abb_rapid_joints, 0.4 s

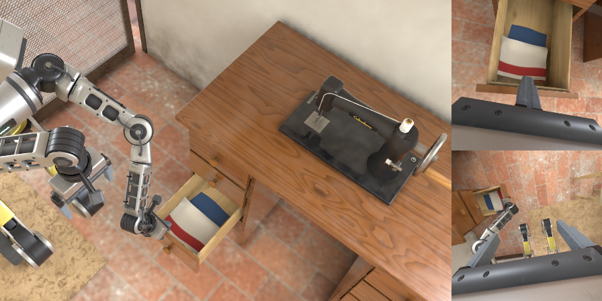R joints 139 -13 -131 35 -24 107 -141, 465 20 1028, 0 0 -100, 0 -100 0, 110. L joints 67 19 -118 70 55 -76 -22, 464 228 443, 14 52 -84, 99 -9 11, 0. Torso joints 175. Camera 951 -163 2006, -29 42 -86, 77 63 5
T_ROB_R: MoveAbsJ [138.8,-12.5,-130.6,34.8,-24.3,106.7,-141.2], vmax, fine, tool0;
T_ROB_R: g_MoveTo 110.0;
T_ROB_L: MoveAbsJ [66.9,18.7,-118.2,69.5,55.3,-75.7,-22.0], vmax, fine, tool0;
T_ROB_L: g_MoveTo 0.0;
Set_torso [174.9];

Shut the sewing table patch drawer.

T_ROB_L: MoveAbsJ [59.9,1.5,-123.6,55.7,46.5,-84.3,-15.4], vmax, fine, tool0;
